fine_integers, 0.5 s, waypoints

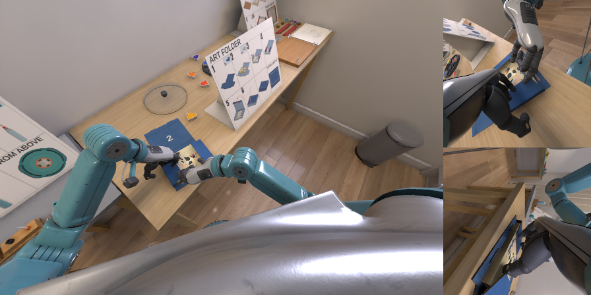R 377 29 27, 71 28 -65, -35 94 2, 46, tips 11 7 125, 12 93 125, 6 44 73. L 382 122 40, -12 25 -96, -44 86 28, 37, tips 15 -11 113, 15 -82 114, 6 -44 75. Base. Camera 139 -18 527, 49 -14 -86, -27 -96 0
37708,2919,2689,-3986,22552,2099,4604,1140,711,12473,1153,9262,12460,612,4369,7335,38230,12171,4010,7156,-29720,-4223,3728,1501,-1056,11328,1515,-8202,11431,607,-4367,7488,0,0,0

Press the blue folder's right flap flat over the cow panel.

37467,2725,2558,-4537,22695,2510,4958,1489,300,12448,1530,9036,12579,615,4371,7260,37826,12559,2034,7127,-29695,-4241,3723,1508,-1105,11329,1518,-8285,11430,607,-4438,7441,-8,7,1
